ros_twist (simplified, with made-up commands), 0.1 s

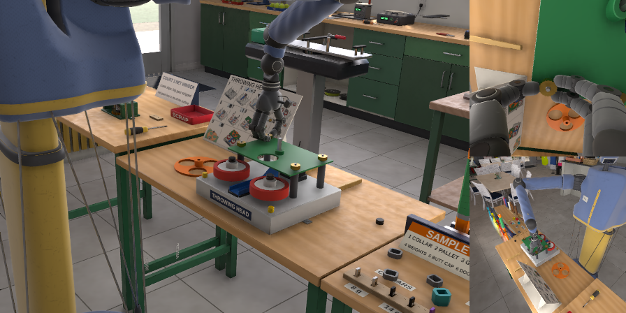R 647 -128 916, 0 0 -100, -98 -20 0, 19, tips 0 -24 158, 15 19 160, -15 17 160. Base. Camera -515 -1518 1548, 55 75 -36, 81 -58 3

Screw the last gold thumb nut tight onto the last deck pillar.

twist: {linear: {x: 0.000, y: -0.004, z: -0.003}, angular: {x: 0.01, y: 0.01, z: -1.81}}
gripper: {position: 0.002}
thumb: {thumb_x: 0.000, thumb_y: 0.072, thumb_z: -0.040}
index: {index_x: 0.000, index_y: -0.051, index_z: -0.031}
middle: {middle_x: 0.000, middle_y: -0.055, middle_z: -0.031}
cmd_vel: {linear: {x: 0.000, y: 0.000}, angular: {z: 0.00}}
